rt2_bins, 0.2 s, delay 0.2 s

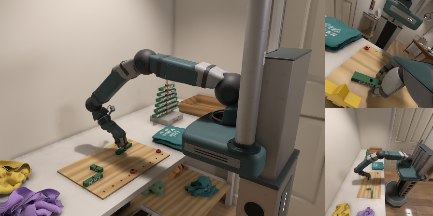R 551 57 783, -2 -21 -98, -99 11 0, 16, tips 15 25 124, 16 69 125, 6 44 74. Base. Camera -283 837 1371, 57 -75 -33, -80 -61 0

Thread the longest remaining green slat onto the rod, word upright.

0 128 128 127 128 128 128 212 128 128 128 128 128 128 128 128 128 128 128 128
